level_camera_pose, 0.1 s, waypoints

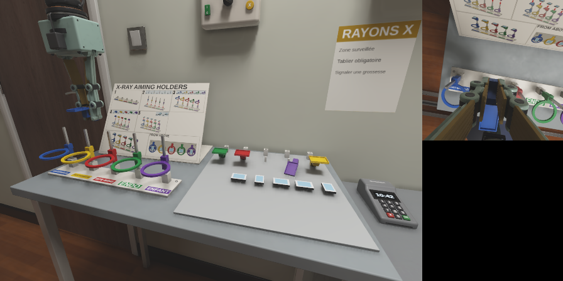R -365 95 584, 3 100 2, 97 -2 -25, 15. Camera 284, 0 31 95, 100 1 0
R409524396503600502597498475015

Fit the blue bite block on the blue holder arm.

R402524396501600505596500473000
